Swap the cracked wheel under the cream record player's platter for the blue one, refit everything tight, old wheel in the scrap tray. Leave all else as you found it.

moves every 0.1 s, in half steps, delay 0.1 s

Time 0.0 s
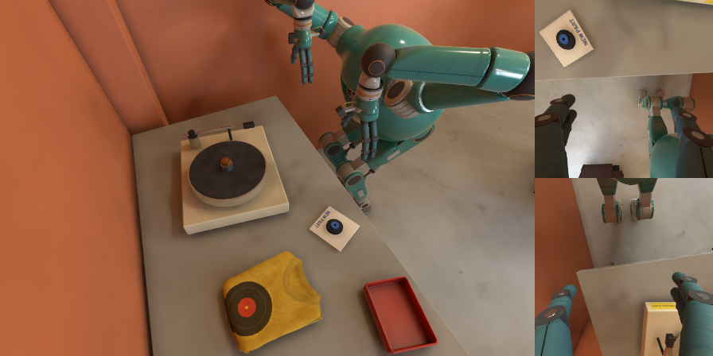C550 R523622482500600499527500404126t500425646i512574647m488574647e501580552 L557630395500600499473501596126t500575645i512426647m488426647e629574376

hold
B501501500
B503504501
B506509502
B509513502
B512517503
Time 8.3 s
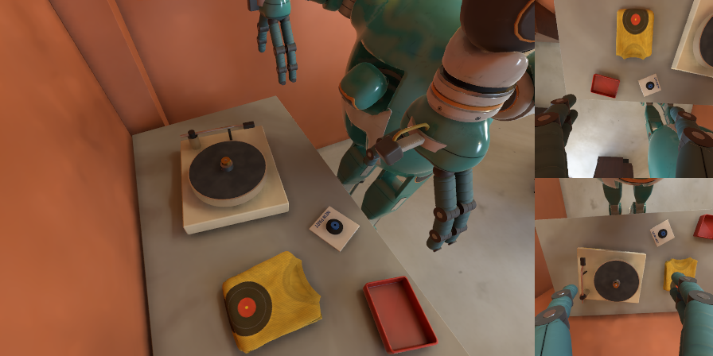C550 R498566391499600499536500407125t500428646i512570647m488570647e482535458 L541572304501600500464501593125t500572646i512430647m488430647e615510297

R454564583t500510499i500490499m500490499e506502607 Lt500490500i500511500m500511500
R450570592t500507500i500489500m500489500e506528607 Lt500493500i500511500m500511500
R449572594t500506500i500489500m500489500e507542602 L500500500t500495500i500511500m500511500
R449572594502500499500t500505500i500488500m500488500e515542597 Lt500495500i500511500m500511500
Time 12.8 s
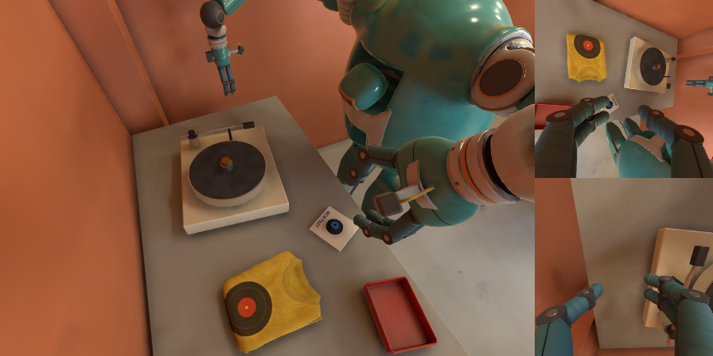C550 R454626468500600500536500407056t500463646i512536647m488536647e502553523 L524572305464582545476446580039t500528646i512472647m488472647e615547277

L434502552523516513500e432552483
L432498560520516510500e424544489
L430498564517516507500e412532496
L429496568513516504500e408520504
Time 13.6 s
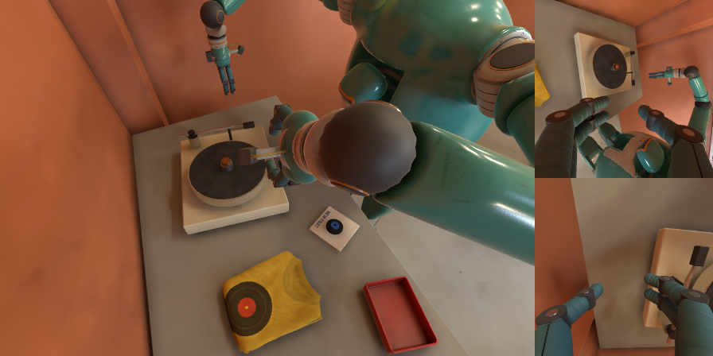C550 R454626468500600500536501407056t500463646i512536647m488536647e502553523 L494572333473566570499427568039t500528646i512472647m488472647e576556278

L419522583483528508500e388478552
L422538580475534514500e392484561
L428554573469540521500e401494566
L436564565466548526500
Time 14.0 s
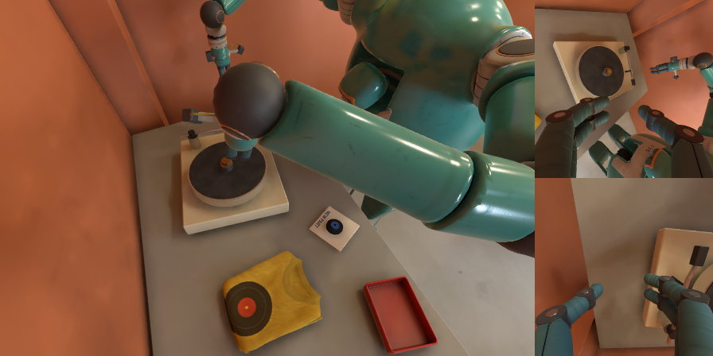C550 R454626468500600500536500407056t500463646i512536647m488536647e502553523 L477578350485574566520437575039t500528646i512472647m488472647e552553291

L444572559465552528500
L451574557468554526500
L458574555468556524500
L464572554469556523500e444522574
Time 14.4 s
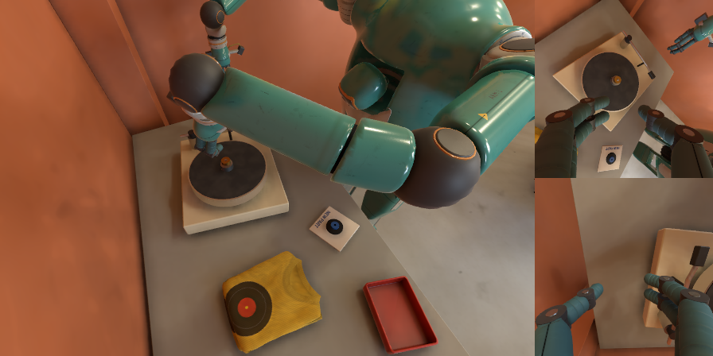C550 R454626468500600500536501407056t500463646i512536647m488536647e502553523 L465594363493586550560464571039t500528646i512472647m488472647e536556307

L471568552471556521500e453524574
L478562550472554517500e459522574
L483554547473552513500e466516571
L487554546474550511500e471518569
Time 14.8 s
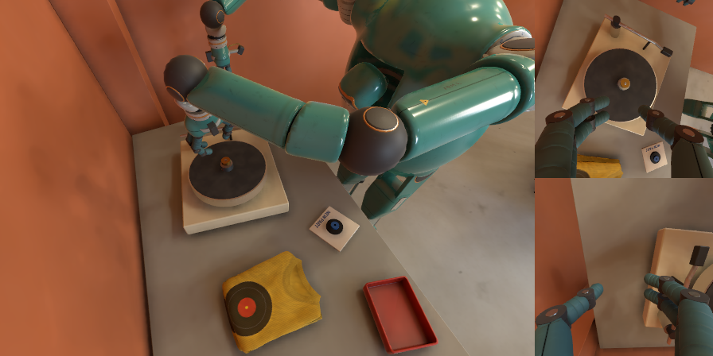C550 R454626468500600500536500407056t500463646i512536647m488536647e502553523 L459608374498595533589487545039t500528646i512472647m488472647e526561324

L491546541476546510500e476516564
L494540538477542508500e483512562
L497538534479540507500e486512558
L497532532482536505500e488512551
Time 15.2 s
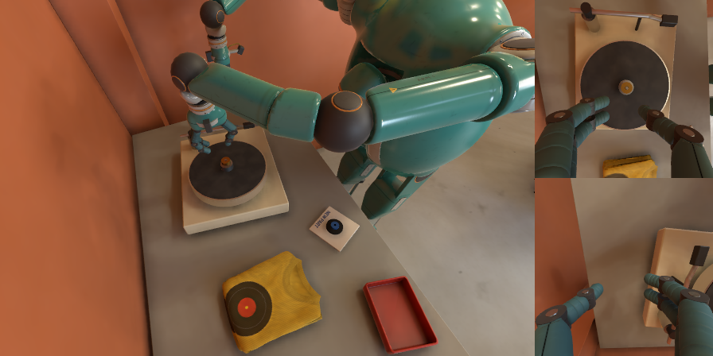C550 R454626468500600500536500407056t500463646i512536647m488536647e502553523 L458618382500599516599498513039t500528646i512472647m488472647e522564337

L499526527484530504500e492510545
L500522523485526502500e493508540
L501514519489522501500e495504532
L502514515492518500500e497508524
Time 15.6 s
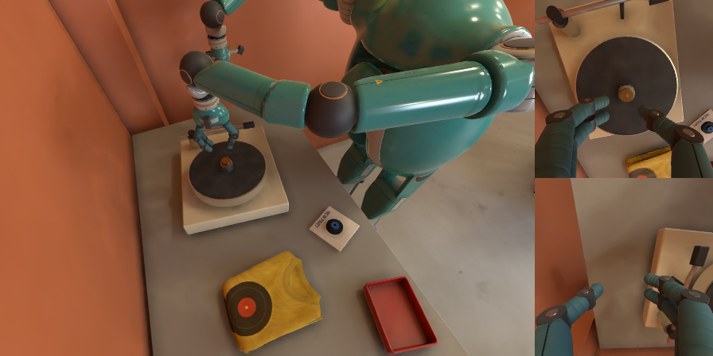C550 R454626468500600500536500407056t500463646i512536647m488536647e502553523 L457624387500600504600500491039t500528646i512472647m488472647e520566346

L500508508494514500500
L500506506496508501500
hold
hold
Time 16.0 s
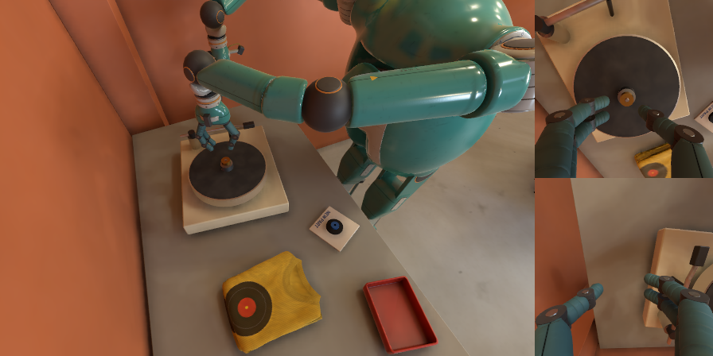C550 R454626468500600500536500407056t500463646i512536647m488536647e502553523 L457626389500600500598500482039t500528646i512472647m488472647e520566349

hold
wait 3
L501500498
hold
hold
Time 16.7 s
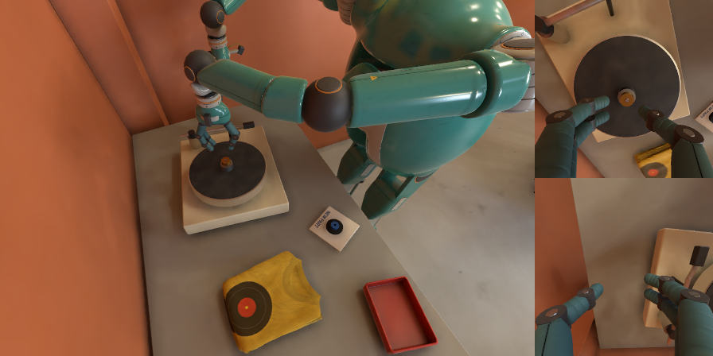C550 R454626468500600500536500407056t500463646i512536647m488536647e502553523 L457626389500600500598500482039t500528646i512472647m488472647e520566349

L500504500500502500500
L505520495500512500500
L511540491500522500500
L510550488500522500500
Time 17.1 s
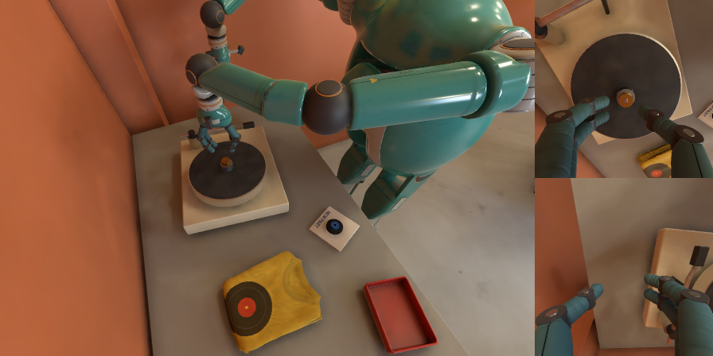C550 R454626468500600500536500407056t500463646i512536647m488536647e502553523 L459630388500600500597500474039t500528646i512472647m488472647e521569347

L507548491500516500500
L503540497
L502530501
L499514502
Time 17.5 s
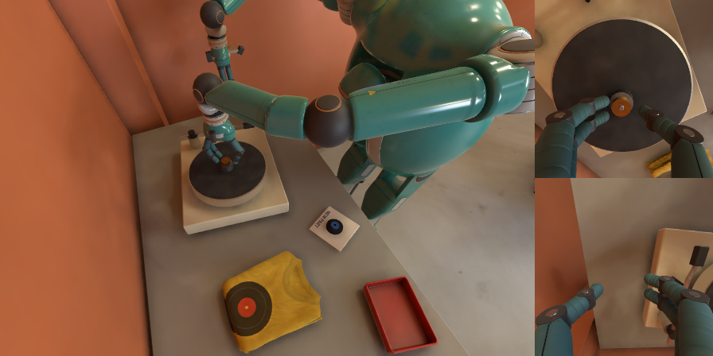C550 R454626468500600500536500407056t500463646i512536647m488536647e502553523 L460638387500600500595500467039t500528646i512472647m488472647e521573345

hold
L500500500
Lt500495500i500504500m500504500
Lt500494500i500505500m500505500
Lt500494500i500505500m500505500
Lt500494500i500505500m500505500
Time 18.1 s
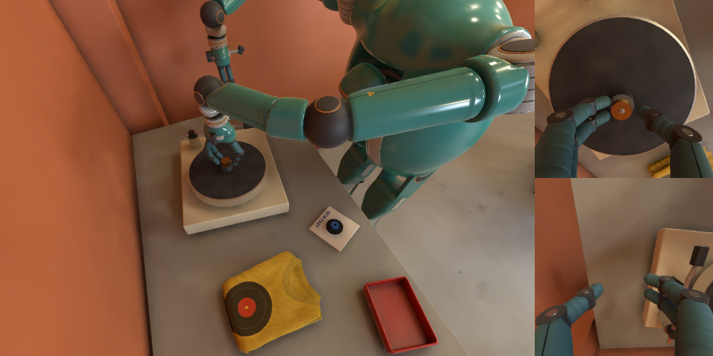C550 R454626468500600500536500407056t500463646i512536647m488536647e502553523 L459639387500600500595500467033t500525646i512475647m488475647e521574346

Lt500494500i500505500m500505500
Lt500494500i500505500m500505500
Lt500494500i500505500m500501500
Lt500496500i500505500
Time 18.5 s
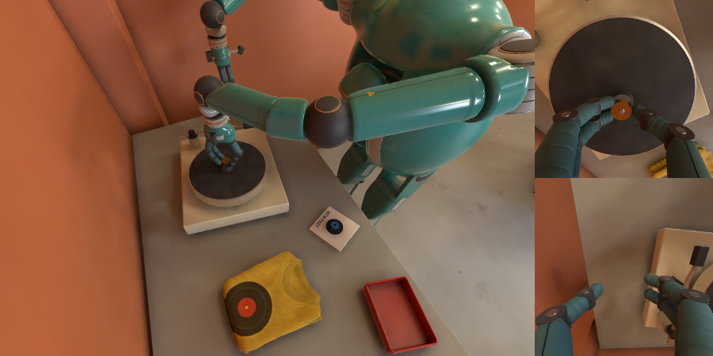C550 R454626468500600500536500407056t500463646i512536647m488536647e502553523 L459639387500600500595500467021t500518646i512481647m488479647e521574346

Lt500483492i500513495m500514495
Lt500469482i500524489m500527489
Lt500468481i500525488m500527488
Li500525488m500527488
Lm500526489
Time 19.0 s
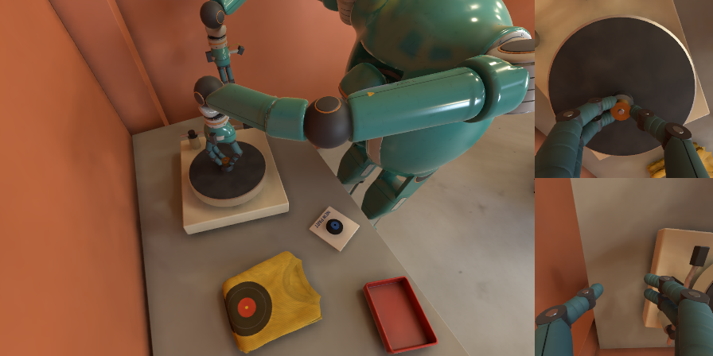C550 R454626468500600500536500407056t500463646i512536647m488536647e502553523 L460639387500600500595500468015t500515645i512483646m488481646e521574346

hold
Li500525489
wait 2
L499498502500454500500
L499498504500406500500
L499498504500386500500
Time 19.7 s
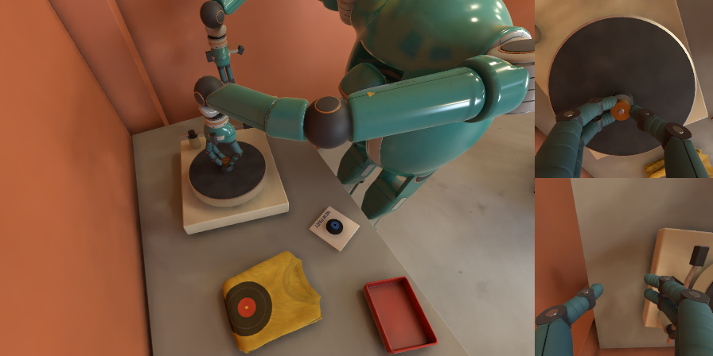C550 R454626468500600500536500407056t500463646i512536647m488536647e502553523 L460639387500600500600500490015t500515645i512483646m488482646e521574346

L499498504500384500500t500467480i500526488m500527488
L497498503500384500500
L497498503500384500500t500469482i500525489m500525489
L496498501500384500500t500468480i500526488m500527488
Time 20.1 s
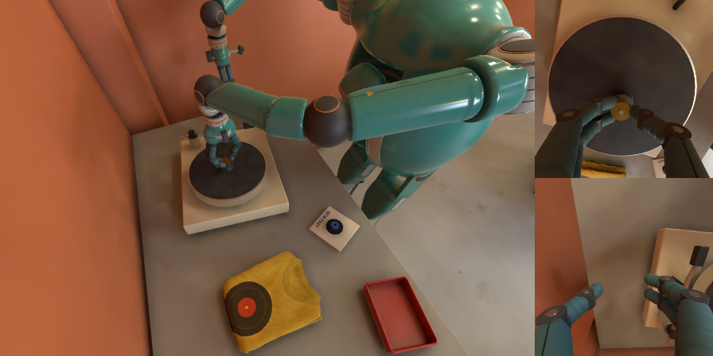C550 R454626468500600500536500407056t500463646i512536647m488536647e502553523 L459639388500600500579500561015t500515645i512483646m488482646e521574347

L496498501502384501500t500464476i500529485m500530485e502510507
L496498499502386501500t500461472i500532483m500533483
L496498499500384500500t500460471i500534482m500534482
L497498497500384500500
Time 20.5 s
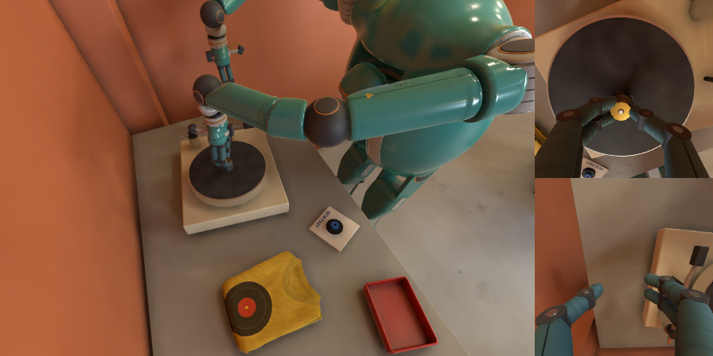C550 R454626468500600500536500407056t500463646i512536647m488536647e502553523 L459639388500600500495500600015t500514645i512483646m488482646e522576349

L497498497500384500500
L497498495502384501500
L499498496502384501500
L499498496500386500500
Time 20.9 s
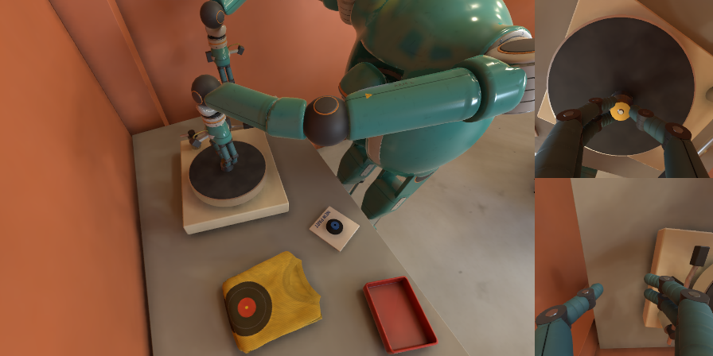C550 R454626468500600500536500407056t500463646i512536647m488536647e502553523 L458639388500600500428500569014t500514645i512483646m488482646e522576349

L499498496500384500500
L501498496500384500500
L501496496502384501500e502512494
L503496497502386501500
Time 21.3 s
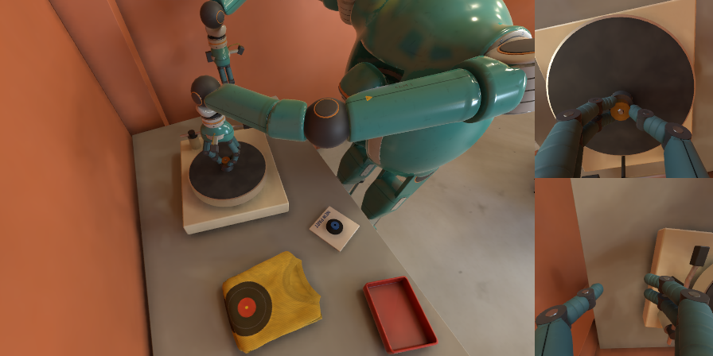C550 R454626468500600500536500407056t500463646i512536647m488536647e502553523 L458639387500600500402500480014t500514645i512483646m488482646e522578349

L503496497500386500500t500462473i500532482m500533483
L504496499500384500500t500466478i500528486m500529486
L504496499500384500500t500467479m500528487
L504496499500384500500t500468481i500527488m500527488
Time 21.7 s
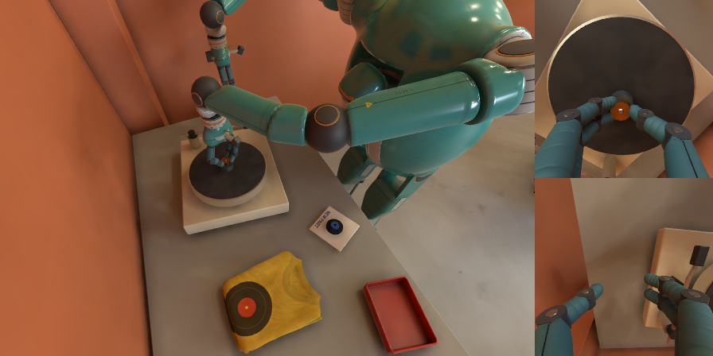C550 R454626468500600500536500407056t500463646i512536647m488536647e502553523 L458639386500600500452500412015t500514645i512483646m488482646e523580348

L504496501500384500500t500465477i500530485m500530486
L503496503500384500500t500468481i500527487m500527488
L503496503500392500500t500470482i500525488m500525489
L501496502500432500500t500466479i500528486m500528487
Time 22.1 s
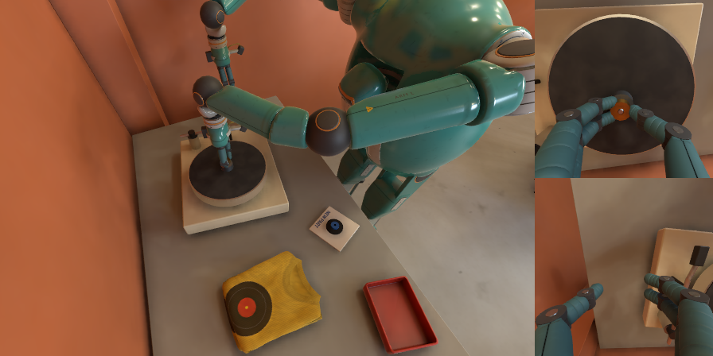C550 R454626468500600500536500407056t500463646i512536647m488536647e502553523 L459639386500600500525500403015t500514645i512483646m488482646e523581348

hold
Lt500468481i500527487m500527488
L499498502500500500500t500465477i500530485m500530486
Lt500471483i500525489m500524490
Lt500489495i500509497m500509497
Lt500501500i500499500m500499500
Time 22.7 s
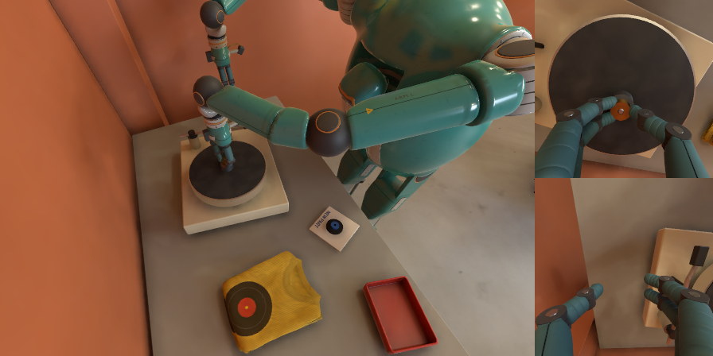C550 R454626468500600500536500407056t500463646i512536647m488536647e502553523 L459639386500600500552500415016t500516645i512483646m488482646e523582348

Lt500502500i500498500m500498500
Lt500502500i500496500m500497500
L502498501t500503500i500496500m500496500
Lt500506500i500494500m500494500
Lt500507500i500497500
